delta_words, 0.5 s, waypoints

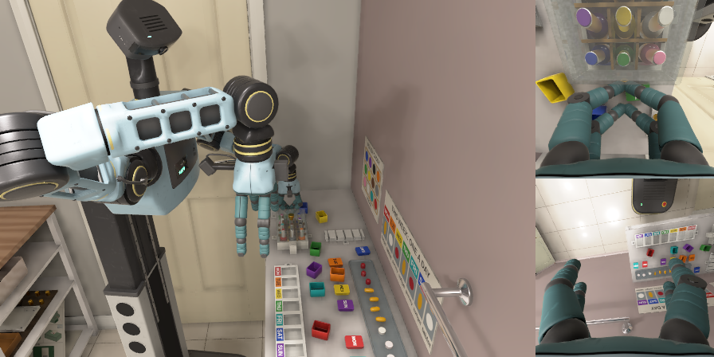R -34 375 543, 0 100 0, 15 0 99, 112, tips 19 -66 131, 19 66 131, -19 66 131, -19 -66 131. L 44 776 1215, 2 100 -2, -100 2 1, 0, tips 19 6 128, 19 -7 128, -19 -5 130, -19 5 130. Base. Camera 831, -2 46 89, 100 5 0

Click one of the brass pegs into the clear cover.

R right 5 away 2 tipaway 0i500500500m500500500r500500500 L down 8 away 2 tipaway 1 tipleft 1t500483492i500527485m500528480r500472480 B500500500
